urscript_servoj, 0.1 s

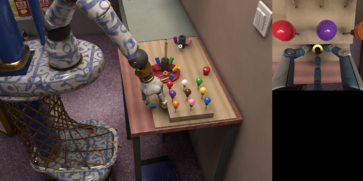R joints 56 37 27 119 -18 13 96, 474 -219 34, 33 1 -95, -39 -91 -15, 37, tips 0 -26 147, 23 13 147, -23 13 147. Torso joints 543. Base. Camera 390 -1074 916, -1 73 -69, 100 -2 -4
servoj([0.9775, 0.6445, 0.4643, 2.0714, -0.3159, 0.2228, 1.6694])
rq_move(189)
set_thumb([0.000, -0.026, 0.147])
set_index([0.023, 0.013, 0.147])
set_middle([-0.023, 0.013, 0.147])
set_torso([0.543])
set_base([0.000, 0.000, 0.0000])

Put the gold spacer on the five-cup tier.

servoj([0.9697, 0.6514, 0.4555, 2.0707, -0.3176, 0.2147, 1.6708])
rq_move(202)
set_thumb([0.000, -0.023, 0.146])
set_index([0.019, 0.011, 0.146])
set_middle([-0.019, 0.011, 0.146])
